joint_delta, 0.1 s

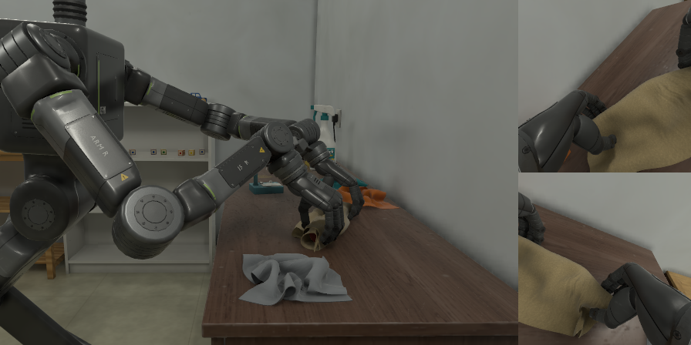R joints 40 18 -42 98 8 -90 65, 547 -108 823, 6 14 -99, 93 -37 0, 30, tips 21 14 125, 21 60 127, 4 58 128, -12 56 122, -27 54 109. L joints 67 23 -73 72 52 -53 31, 621 63 817, -2 -8 -100, -93 36 -1, 43, tips 15 -18 124, 21 -76 125, 4 -76 125, -13 -75 122, -28 -77 109. Torso joints 276. Base. Camera 371 -942 1108, 5 98 -18, 100 -4 1

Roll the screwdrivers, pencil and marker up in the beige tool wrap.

R500500500501500500501485t498534492i499479492m501486493r501495498l500500500 L500500500500500500500490t500495500i500504500m500504500r500506500l500505500 B500500500
